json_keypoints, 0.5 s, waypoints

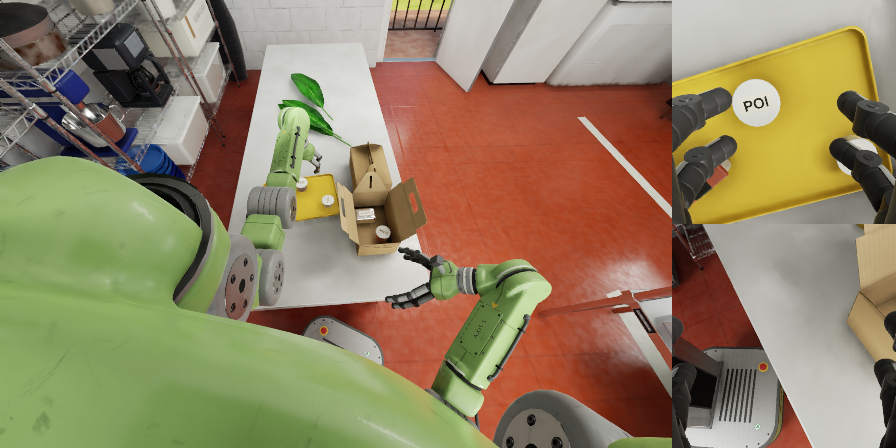R 322 -54 229, -10 77 -64, 100 7 -7, 126, tips 18 -74 147, 18 74 147, -18 74 147, -18 -74 147. L 629 417 149, 22 9 -97, 30 -95 -2, 68, tips 18 42 146, 18 -42 146, -18 -42 146, -18 42 146. Base. Camera 93 29 830, 44 21 -87, 43 -90 0
{"right": {"points": [333.8, -145.6, 305.0, 249.3, -58.7, 234.0, 394.7, -48.9, 223.2], "thumb": [18.4, -73.8, 146.7], "index": [18.4, 73.6, 146.7], "middle": [-18.4, 73.6, 146.7], "ring": [-18.4, -73.6, 146.7]}, "left": {"points": [602.9, 406.8, 265.6, 642.2, 375.6, 148.1, 615.5, 459.2, 149.7], "thumb": [18.5, 41.9, 146.5], "index": [18.4, -41.9, 146.5], "middle": [-18.4, -41.7, 146.4], "ring": [-18.4, 41.7, 146.3]}, "base": [0.0, 0.0, 0.000]}

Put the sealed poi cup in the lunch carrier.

{"right": {"points": [333.7, -145.2, 305.0, 249.1, -58.3, 234.0, 394.5, -48.5, 223.2]}, "left": {"points": [594.2, 438.4, 236.2, 629.6, 406.0, 117.7, 592.3, 486.1, 117.6], "thumb": [18.5, 42.1, 146.5], "index": [18.4, -42.7, 146.5], "middle": [-18.4, -42.5, 146.4], "ring": [-18.4, 42.0, 146.3]}, "base": [0.0, -0.2, 0.000]}
